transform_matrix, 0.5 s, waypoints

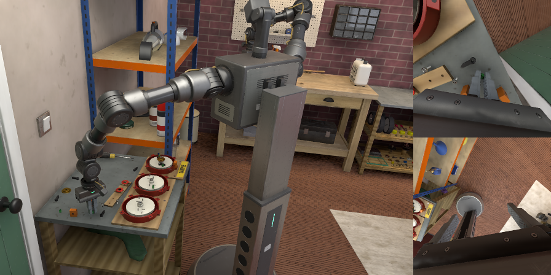R 411 -342 452, 0 0 -100, 0 -100 0, 110. L 226 703 25, 0 0 -100, -2 100 0, 9. Base. Camera -910 1109 949, 67 -60 -44, -63 -77 7
right matrix: 1.000 -0.001 0.000 0.411 -0.001 -1.000 0.000 -0.342 0.000 0.000 -1.000 0.452; gripper: 0.110
left matrix: -1.000 -0.023 -0.001 0.226 -0.023 1.000 0.001 0.703 0.001 0.001 -1.000 0.025; gripper: 0.009
base: 0.000 0.000 0.000

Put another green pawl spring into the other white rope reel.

right matrix: 1.000 0.000 0.000 0.411 0.000 -1.000 0.001 -0.343 0.000 -0.001 -1.000 0.452
left matrix: -0.994 0.110 0.001 0.198 0.110 0.994 -0.004 0.605 -0.002 -0.003 -1.000 0.094; gripper: 0.006
